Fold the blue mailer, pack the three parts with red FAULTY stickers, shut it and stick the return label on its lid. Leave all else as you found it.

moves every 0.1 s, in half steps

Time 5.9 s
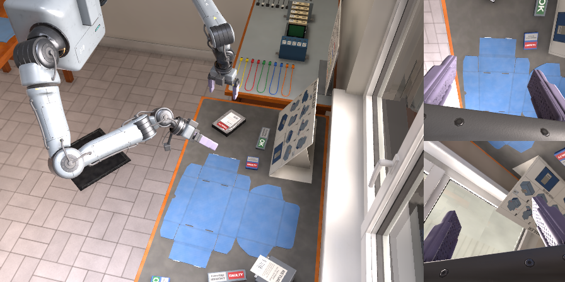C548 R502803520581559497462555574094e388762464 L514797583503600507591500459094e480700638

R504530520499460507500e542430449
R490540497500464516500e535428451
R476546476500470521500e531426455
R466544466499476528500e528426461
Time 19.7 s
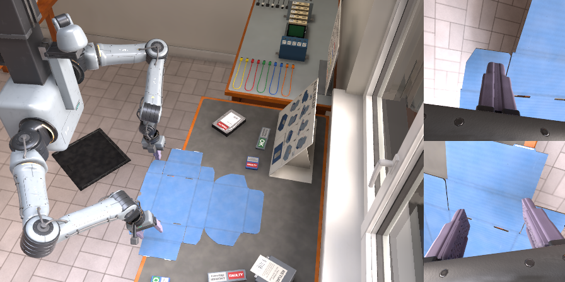C548 R446872465531594516408534479070e379774406 L441880565513599501598488483000e442780631

R579488488518456460500 L492500448489500482500e507506464
R577486490518456460500 L492500448490500481500
R577484490518456460500 L492498448490502481500
R576484489518456460500e504504501 L491500450490502481500
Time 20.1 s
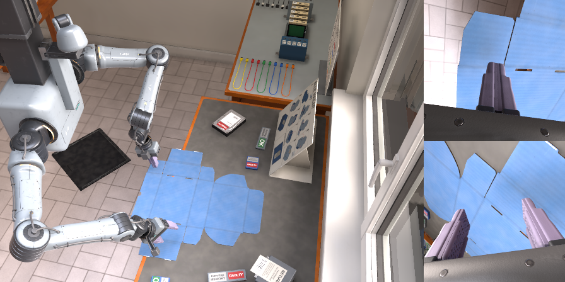C548 R463869462547579541433561459070e372777403 L439880554527596493595473484000e444782622

R574484490518456460500 L492500448490500481500
R574482490518456460500 L492498448490500481500
R572484490520456462500 L492498448490502481500
R572484490520456462500 L492500448490502481500
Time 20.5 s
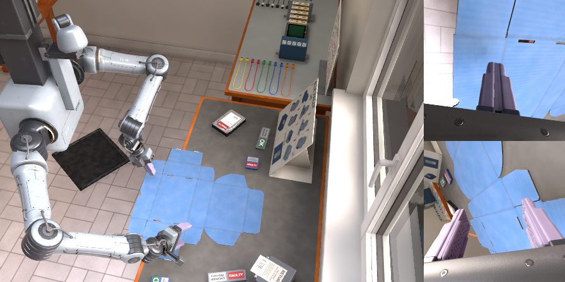C548 R479865460548557567469582452070e379779406 L437880542540591486590458485000e445786611

R569486491517458462500 L493498449490500481500e498512441
R564486489516460463500 L492498451490500484500e496510441
R560484491516460466500 L492498454490502484500
R546490492512468474500 L494498464493500486500
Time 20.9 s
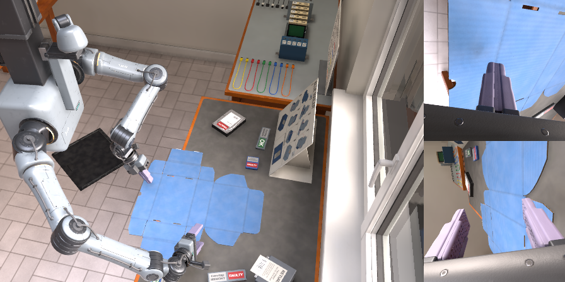C548 R492862458537536586507591459070e395790416 L436879532551583479583446488000e444789599

R531494495508478481500 L495498475495500490500e493500459
R524496494507484485500 L494500479497500492500e497494463
R522496495506486487500 L497500482497500492500e496494465
R525494495506486487500 L497498482495500493500e495494469
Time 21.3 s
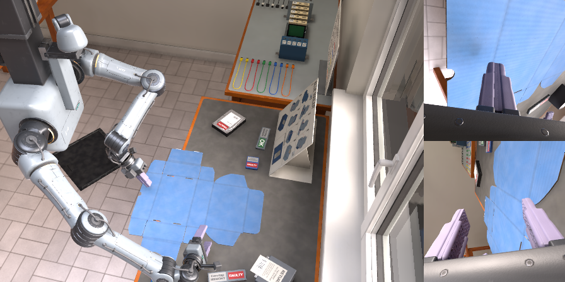C548 R498861457528528592523591465070e405801428 L435879527556579477580441490000e442788590

R520494496506488490500 L496498486497500495500e497494473
R507498501504494495500 L500500494
R502500501
R500500497500500500500
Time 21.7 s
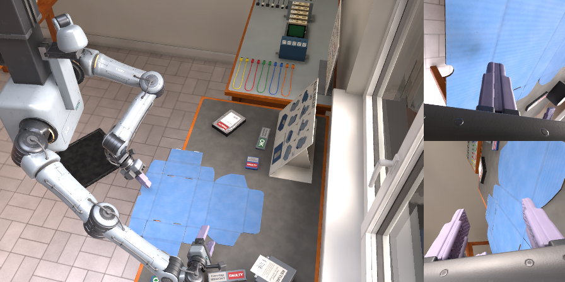C548 R499860456525525593527591469070e412806438 L434879526558578476579439491000e442788587

hold
L500500500
L500508500
R504500498 L498526499
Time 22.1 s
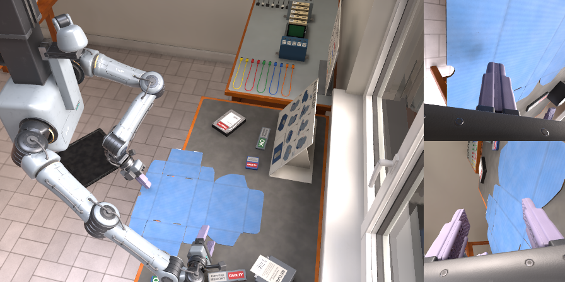C548 R500860456525525594527591469070e412807439 L434880525558578476579439491000e442788587

Re509500511 L500542497
L500544500
R500498500 L500538500
L501532498
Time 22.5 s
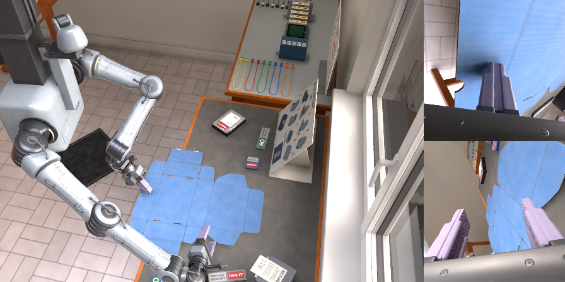C548 R500860456525525594527591469070e413806440 L435889525558578476579439491000e441793587

R502502507500500500480 L503530500
R508508528 L506530500e498500493
R512512544 L506524500
R514514549 L503512500
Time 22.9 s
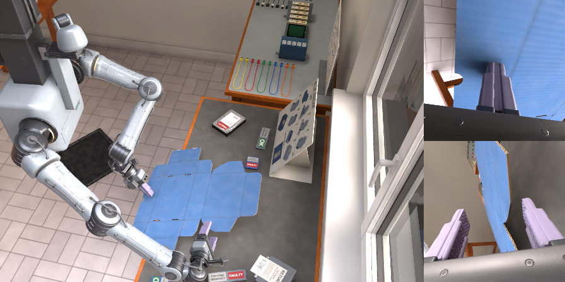C548 R502862463525524594527591469070e413806440 L436895525558578476579439491000e440794586

R514514549
R515512550
R512510542
R505506522
